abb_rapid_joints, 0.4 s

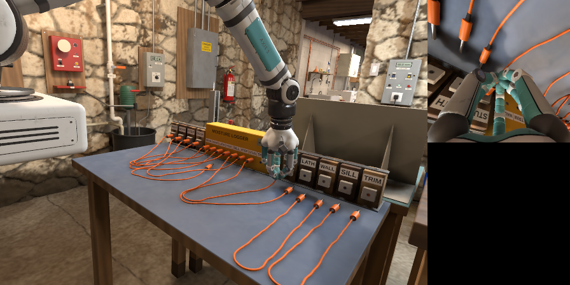R joints 17 53 83 5 37 -89, 688 -180 803, 15 1 -99, 36 93 6, 3, tips 0 -9 145, 12 -4 146, 5 5 144, -4 10 145, -10 -6 145. Torso joints 664. Base. Camera 5 -519 1074, 72 65 -24, 68 -74 6
MoveAbsJ [17.1,52.8,82.6,4.7,36.6,-89.5], vmax, fine, tool0;
g_MoveTo 2.6;
Set_thumb [0.0,-9.5,144.7];
Set_index [11.8,-3.6,146.3];
Set_middle [5.4,5.0,143.6];
Set_ring [-4.0,10.4,145.1];
Set_little [-10.1,-5.9,145.2];
Set_torso [663.8];
Set_base [0.0,0.0,0.0];

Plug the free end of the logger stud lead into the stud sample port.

MoveAbsJ [16.6,55.1,77.7,4.4,38.7,-88.6], vmax, fine, tool0;
g_MoveTo 0.0;
Set_thumb [0.0,-2.8,140.9];
Set_index [-3.1,1.4,137.1];
Set_middle [-1.6,-1.4,138.0];
Set_ring [1.2,-1.7,137.1];
Set_little [2.4,0.5,137.6];
Set_base [-0.3,0.0,0.0];
